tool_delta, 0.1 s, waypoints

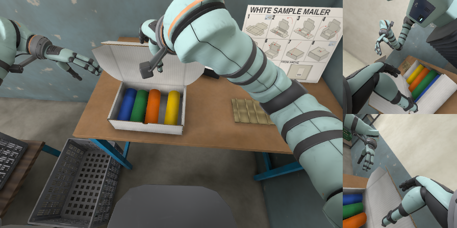R -50 232 323, -15 93 33, -48 -36 80, 78, tips 13 -6 105, 18 85 106, 4 84 105. L -277 337 360, 42 91 0, -90 42 13, 77, tips 13 5 105, 18 -84 105, 4 -84 106. Base. Head 2 50. Camera 1336, 0 85 53, 100 0 0

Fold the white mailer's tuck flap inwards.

R494493505508505489501t500500500i500500500m500501500 L491501493501495503499t499499500i500500500m500500500 B500499500
